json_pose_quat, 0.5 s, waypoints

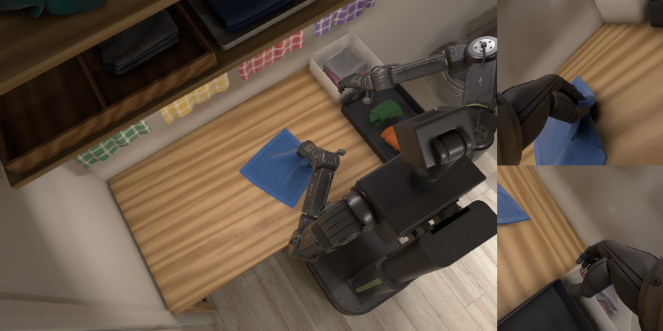R 505 -183 947, 3 1 -100, 92 38 3, 41, tips 12 12 104, 18 66 105, 3 66 105, -10 67 102, -23 68 92. L 409 57 860, 7 0 -100, -100 0 -7, 3, tips 14 -35 103, 18 -51 105, 3 -51 104, -11 -46 102, -24 -47 92. Base. Camera -57 449 2288, 36 -11 -93, -51 -85 -10
{"right": {"position": [0.505, -0.183, 0.947], "rotation": [0.009, 0.556, 0.831, 0.014], "gripper": 0.041, "thumb": [0.012, 0.012, 0.104], "index": [0.018, 0.066, 0.105], "middle": [0.003, 0.066, 0.105], "ring": [-0.010, 0.067, 0.102], "little": [-0.023, 0.068, 0.092]}, "left": {"position": [0.409, 0.057, 0.860], "rotation": [0.025, -0.708, 0.705, -0.022], "gripper": 0.003, "thumb": [0.014, -0.035, 0.103], "index": [0.018, -0.051, 0.105], "middle": [0.003, -0.051, 0.104], "ring": [-0.011, -0.046, 0.102], "little": [-0.024, -0.047, 0.092]}, "base": [0.000, 0.000, 0.000]}

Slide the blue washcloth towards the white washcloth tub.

{"right": {"position": [0.505, -0.182, 0.947], "thumb": [0.013, 0.012, 0.104]}, "left": {"position": [0.409, 0.059, 0.860], "gripper": 0.000, "thumb": [0.014, -0.044, 0.100], "index": [0.017, -0.043, 0.103], "middle": [0.003, -0.049, 0.103], "little": [-0.023, -0.048, 0.092]}}
